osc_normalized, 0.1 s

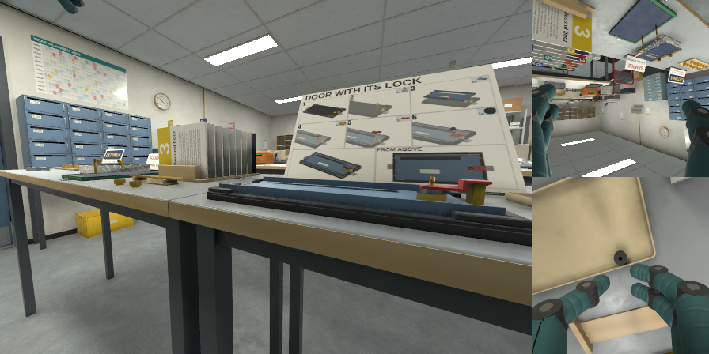R 563 -202 77, 1 1 -100, 99 -13 1, 21, tips 0 -20 146, 12 18 146, -12 18 147. L 206 578 335, 65 58 -50, -63 78 8, 126, tips 0 75 145, 12 -74 147, -12 -74 147. Base. Camera 166 54 61, 81 58 -9, 58 -81 0

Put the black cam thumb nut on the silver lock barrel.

[0.004, 0.004, -0.017, -0.006, -0.005, 0.177, 0.67, 0.000, 0.000, 0.000, 0.000, 0.000, 0.000, 0.000, 0.000, 0.000, 0.000, 0.000, 0.000, 0.000, 0.000, 0.000, -1.00, 0.000, 0.000, 0.000, 0.000, 0.000, 0.000, 0.000, 0.000, 0.000, 0.000, 0.000, 0.000]
